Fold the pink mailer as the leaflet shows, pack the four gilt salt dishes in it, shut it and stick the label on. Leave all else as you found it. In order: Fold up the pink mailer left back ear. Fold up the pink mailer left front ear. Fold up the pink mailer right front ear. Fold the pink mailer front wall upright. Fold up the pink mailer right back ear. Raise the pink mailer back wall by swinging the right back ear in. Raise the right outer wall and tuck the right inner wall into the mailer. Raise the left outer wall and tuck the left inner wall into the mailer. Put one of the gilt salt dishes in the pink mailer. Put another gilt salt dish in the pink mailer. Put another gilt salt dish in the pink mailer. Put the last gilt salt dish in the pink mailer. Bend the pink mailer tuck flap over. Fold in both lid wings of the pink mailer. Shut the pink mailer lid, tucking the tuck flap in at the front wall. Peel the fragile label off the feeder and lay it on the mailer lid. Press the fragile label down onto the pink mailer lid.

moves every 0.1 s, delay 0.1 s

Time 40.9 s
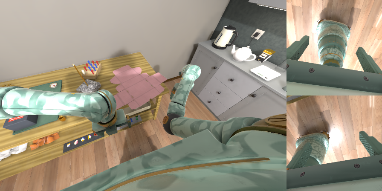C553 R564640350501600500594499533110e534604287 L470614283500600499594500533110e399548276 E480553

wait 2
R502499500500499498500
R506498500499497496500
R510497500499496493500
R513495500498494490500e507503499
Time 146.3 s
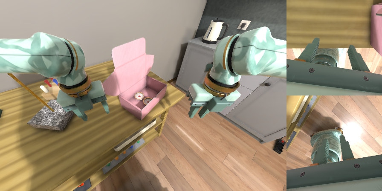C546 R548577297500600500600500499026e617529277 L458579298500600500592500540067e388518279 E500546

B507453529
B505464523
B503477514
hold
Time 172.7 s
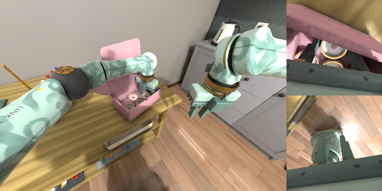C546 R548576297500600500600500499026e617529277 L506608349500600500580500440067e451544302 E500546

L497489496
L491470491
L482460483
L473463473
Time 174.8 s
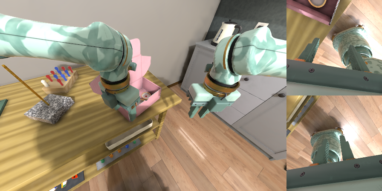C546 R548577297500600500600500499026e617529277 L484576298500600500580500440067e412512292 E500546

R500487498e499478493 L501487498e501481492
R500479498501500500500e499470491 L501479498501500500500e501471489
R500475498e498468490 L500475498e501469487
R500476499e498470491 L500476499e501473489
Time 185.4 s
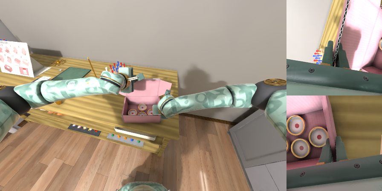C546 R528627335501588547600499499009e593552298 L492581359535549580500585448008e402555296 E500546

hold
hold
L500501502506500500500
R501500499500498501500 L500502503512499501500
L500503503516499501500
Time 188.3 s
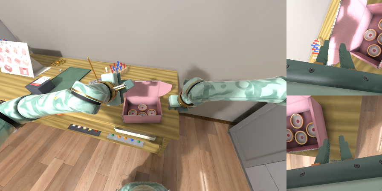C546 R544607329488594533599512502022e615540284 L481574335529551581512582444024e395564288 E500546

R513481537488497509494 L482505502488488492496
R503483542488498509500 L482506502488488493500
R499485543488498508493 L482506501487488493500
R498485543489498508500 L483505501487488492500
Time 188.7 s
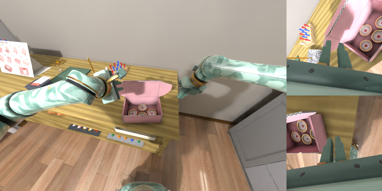C546 R552599343473595515596527502007e616538283 L474576336521563575532568434016e393561288 E500546

R497486540490498508500 L483505501488488492500
R497491525494499505500 L483505501488488493500
R499497508498500502500 L483505501487488493500
L483505500488488492500
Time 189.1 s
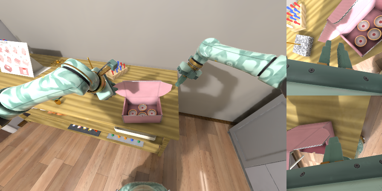C546 R551594359462593500593538500000e603539294 L466579336515575565551550430016e390558286 E500546

L483505500488488492493
L482506501487489493500
L483505502487489493500
L483505503488488492500
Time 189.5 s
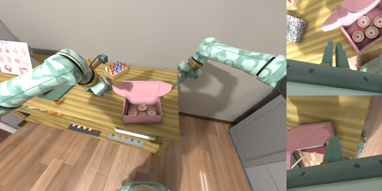C546 R551593359462592500592538500000e603539294 L458581337514584552568529433008e386556283 E500546

L484506504488488492500
L486508506488488493500
L488508509488488493500
L491508512488488493500
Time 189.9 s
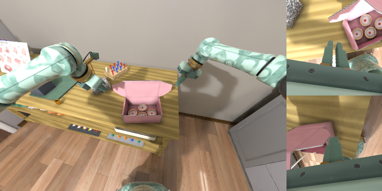C546 R551594359462593500593538500000e603539294 L452584339516591538582509444008e384555281 E500546

L493508514488488492500
L496507515488489492500
L498507515488489493492
L500507516488488493500
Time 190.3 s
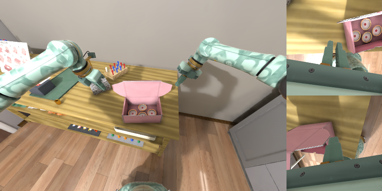C546 R551594359462593500593538500000e603539294 L448588346522595521591487462008e388554285 E500546

L500507516488488492500
L500507516488488492500
L500507516488488493500
L501507516488488493500
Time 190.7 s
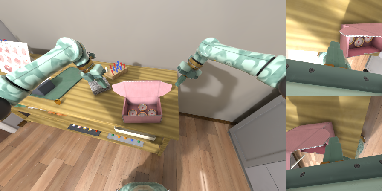C546 R551594359462593500593538500000e603539294 L448591353529595509594473480000e392554289 E500546

L501506514489489493500
L500503508494493496500
hold
hold
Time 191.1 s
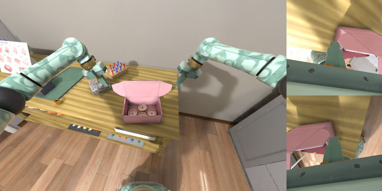C546 R551594359462593500593538500000e602539294 L449594358537593499593463499000e399554293 E500546

hold
R493500498 L507500499500500500500
R486500497 L513500498
R487500497 L512500498
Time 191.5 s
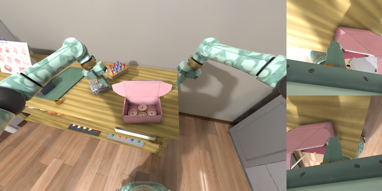C546 R550594359462592500592538500000e602539294 L450594358537593500593463500000e399554294 E500546

R492499498 L508500498
R496499499
L501499499
hold
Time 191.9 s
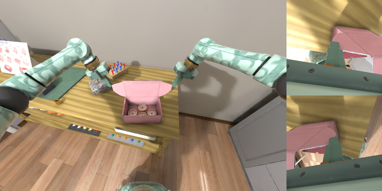C546 R546594359462593500593538500000e601539295 L453594358537593500593463500000e400554294 E500546

hold
R499499495 L502499495
R498500490 L503500491
R496500486 L504500487
R495500484 L505500484
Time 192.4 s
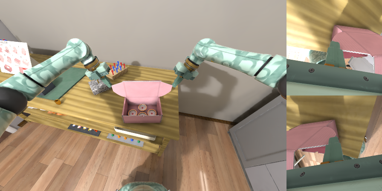C546 R546594357462593500593538500000e602539294 L454594356536593500593464500000e399555293 E500546

R492500481499500500500e508494494 L508500481499501499500
R488500478497499500500 L512500478497501499500
R484499478494498501500 L517499478494501499500
R481499480492499501500 L520499481492501499500
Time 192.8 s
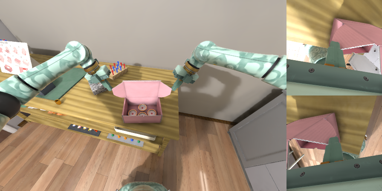C546 R543594349463593498593537500000e606537292 L456595349537593498593463500000e395555291 E500546

R478498484491499500500 L523499484491502500500
R476498487491498499500 L525498487491502501500
R475499492491497496500 L526499492491502504500
R476502494492498492500 L525502495492502508500
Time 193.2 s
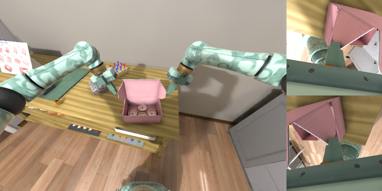C546 R534594342463592486593537497000e600536295 L465594342536592486593464502000e400554294 E500546

R485509492497499488500 L516508493497501512500
R495515488503499486500 L506514489503501514500
R499516486508499487500 L501516486508501513500
R499517485511500489500 L500517485511500511500
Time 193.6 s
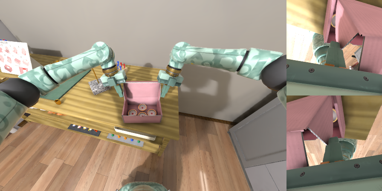C546 R528597339479596481598521498000e590533300 L472598338520596481598480501000e409550299 E500546

R500518486513501491500 L500518486513499508500
R500519488514501494500 L500520488513499506500e491513494
R500520489512500497500 L500521489512500504500e492516493
R500520489510500499500 L500521490510500502500
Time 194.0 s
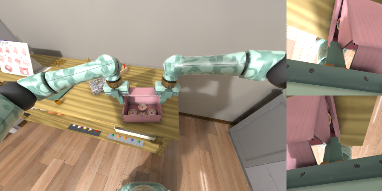C546 R527605333493600500600507499000e592531299 L472605333506600499600494500000e405553298 E500546

R500519488506500500500 L500520489506500500500
R500517488503500500500 L500518488503500500500
R500510493 L500510493
L500503497
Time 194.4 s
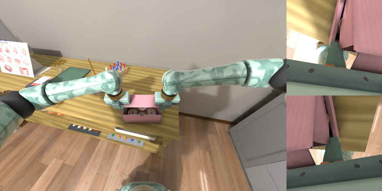C546 R527613328495599510600505500000e594534299 L472614328505599510600496499000e402559294 E500546

hold
hold
L490494501501508499500
L479488502502516499500
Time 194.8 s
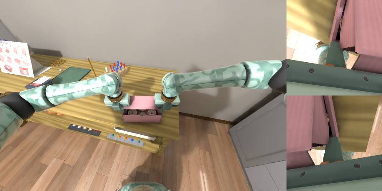C546 R527614328495599511600505500000e594535299 L472615327504599510600496499000e402560294 E500546

L475483502502518499500
L478481502501518499510
L485477502502519499509
L492473502502519500507
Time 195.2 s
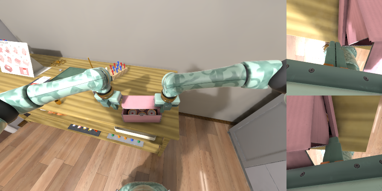C546 R527614328495599510600505500000e594535299 L463608328509599511596494474010e393558289 E500546

L497471502502518500500
L500471502502518499513
L505472501502518499500
L509473501502518500509
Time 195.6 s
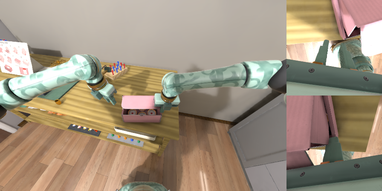C546 R527614328495599510600505500000e594535299 L461594329515598511583494444026e391551288 E500546

L516478502501518500500
L522483503502519499508e517499513
L526489503502519499500e520504514
L528494502502518499509
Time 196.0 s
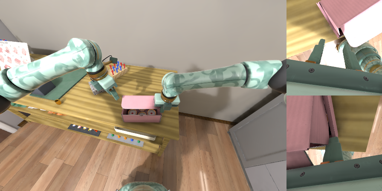C546 R527614328495599510600505500000e594535299 L467586330518598509566495425043e395549292 E500546

L529496502502518499500
L529497502502518499509
L529498502502518499500
L529498502502518499508
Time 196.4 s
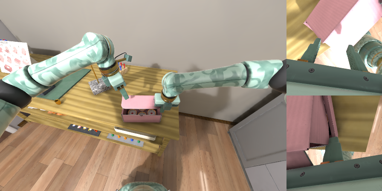C546 R527614328495599510600505500000e594535298 L482584331522597506540496408061e408551299 E500546

L529497502502518499500
L529497502503518499510
L529500502503518499500
L527504502502517499500
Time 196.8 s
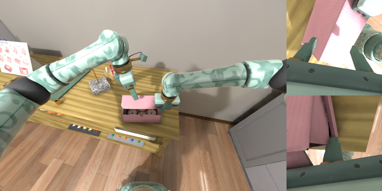C546 R527614328495599510600505500000e594535298 L493583332524597503516499401079e417552302 E500546

L520514502501512499500e519517501
L513522501e513521498
L506516500501501500500
L501505500501500500500
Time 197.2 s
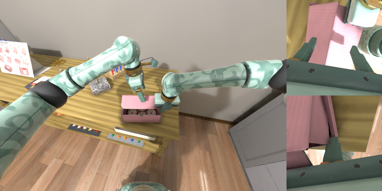C546 R527614328495599510600505500000e594535298 L502589333525597499498500400079e426558303 E500546

hold
hold
R502500503498500508510
R504499506497500516509
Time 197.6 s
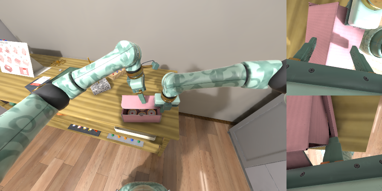C546 R527614328495599510600505500000e594535299 L502590333525597500498501400079e426559303 E500546

R506498508497500518500
R505498508496499518506
R504499508496499519500
R504499509497500518500
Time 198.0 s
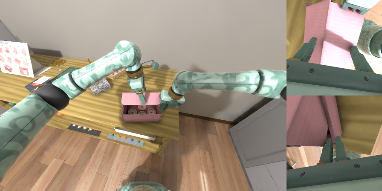C546 R529614331470595505595530500008e605542292 L502590333525597500498501400079e426559303 E500546

R502501513497500514500
R499505517498500509500
R497511518
R497514514500500501500 L500501500
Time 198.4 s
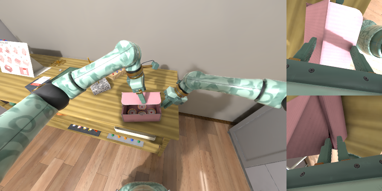C546 R530615337450587501587550498014e608551290 L502590333525597500498501400079e426559303 E500546

R498516508 L499508499
R499516502 L497516499500501500494
R501513499 L498519499501501500500
L499519501503500500491
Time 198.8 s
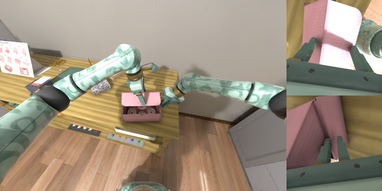C546 R529619341449586501586551498015e606554291 L502594333525597500497501400077e425561303 E500546

L499516503508500500500
L499511503513500500496
L499507503516500500500
L500506503517500500493
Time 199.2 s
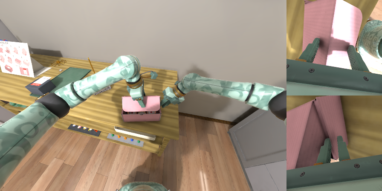C546 R529619341448585501585552498016e606554291 L502600333526596511497512401065e423567301 E500546

L500506504517500500500e494517492
Re497499502 L500505504516500500495e495518491
L500505505516500500500
L500504504516500500497
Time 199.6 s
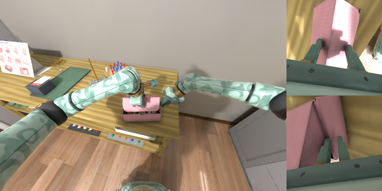C546 R529619341448585501585552498016e606553291 L502602334526590535498537407053e420574297 E500546

R501512499500500497500 L500503503510500500500
hold
hold
L500508502505498500493
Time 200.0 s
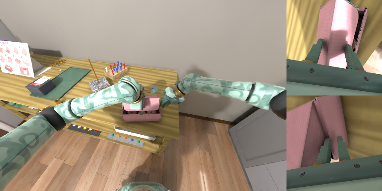C546 R529619341448585502585552498016e606553291 L502603335527584548498550413050e419578295 E500546

L499514501510496500495
L499518498512497500500
L499517497511498500500
L500511498507499500500
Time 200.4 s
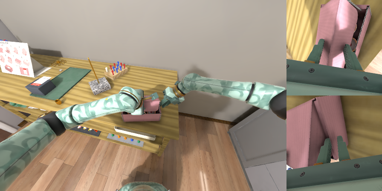C546 R529619341448585502585553498016e606553291 L502607334525577558501560420045e418583292 E500546

L500505501
hold
hold
R503499503500499490500 L500504500492499501505
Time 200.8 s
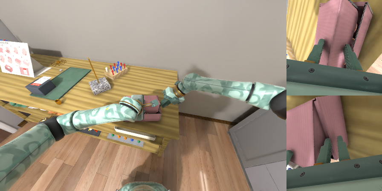C546 R529619341448585502585552498016e606553291 L502610333525574563501565424046e418585289 E500546

R506487505500499483493 L500507497485499502510
R511478497500499481500 L499507495483499501500
R518477484500499482500 L500506492482499501504
R522480477501498482500 L501506492482498503500
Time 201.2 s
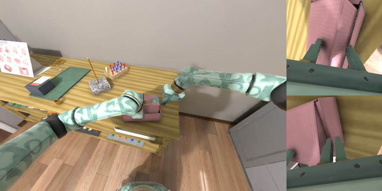C546 R532614340464593500593536499007e603545293 L501612331523584550501551414056e420584290 E500546

R523483476500498482493 L501506493482498504504
R522485475500499481500 L500506495483499504500
R520486476500499482500 L500506495483499504504
R513490485499499489500 L500505495483499505500
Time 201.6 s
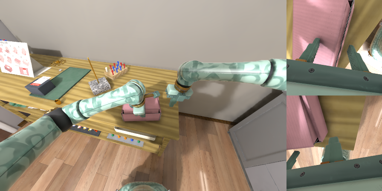C546 R542606330493600501600507501000e604530292 L501615328516596524501524403069e425578296 E500546

R506497494 L501505497484499505500
L501507498487500504500
R500500499 L500508498491500502500
L500508498496500501500
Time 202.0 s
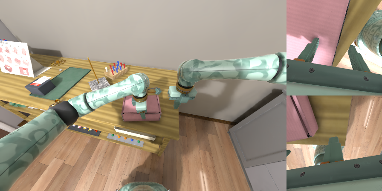C546 R545604327500600500600500502000e604529292 L501617327509599504501504400068e430574298 E500546

L500509499
L500507499
hold
hold
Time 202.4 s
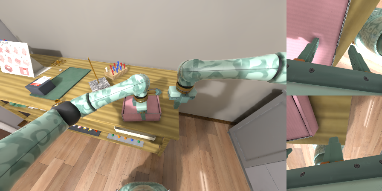C546 R545604327500600500600500502000e604529292 L502619327508600502501502400069e431575298 E500546

hold
L498485499498498499492
L494468498498496498484
L479468496499495497500
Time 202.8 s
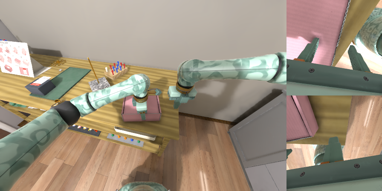C546 R545604327500600499600500502000e604529292 L501614326509600501504501400052e429571300 E500546

L463481492499496497493e462493494
L455490492499496497500e456500487
L453494492499495498492e455500484
L453496491499495498500e456498481
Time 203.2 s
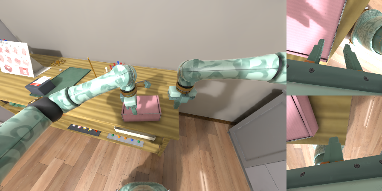C546 R545604327500600500600500502000e604529292 L488607324513599501509500400045e415569297 E500546

L453496491499496498493e457498477
L453495491499496498500e459497474
L456496492499496498500
L472498495
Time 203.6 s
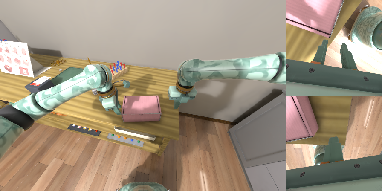C546 R545604327500600500600500502000e604529292 L468605321516599501516498401030e396568287 E500546

hold
hold
hold
hold
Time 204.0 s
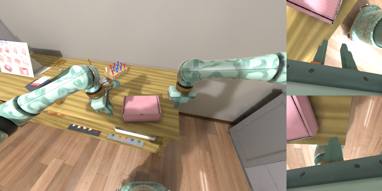C546 R545604327500600500600500502000e604529292 L460605319517598501518498402030e390567283 E500546

B502505498
B504512495
B507521491
B511530487
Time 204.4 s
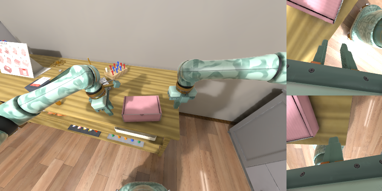C546 R544604327499600500600501502000e603529292 L460604320517599501518498402030e390567283 E500546

B514538484
B516544481
B518550479
B520555476
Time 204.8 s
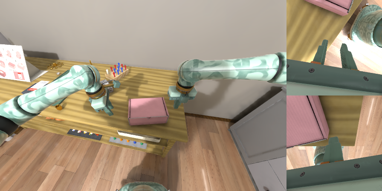C546 R545604327500600500600500502000e604529292 L460605320517599501518498402030e390567283 E500546

B522559475
B523563473
L499500500 B524564473
B524564473
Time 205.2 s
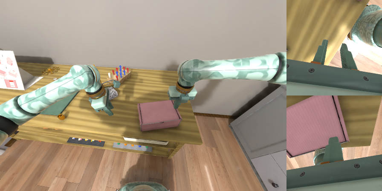C546 R545604327500600500600500502000e604529292 L460605320517599501518498402030e390567283 E500546

B524563473
B523561473
B521558475
B520554477
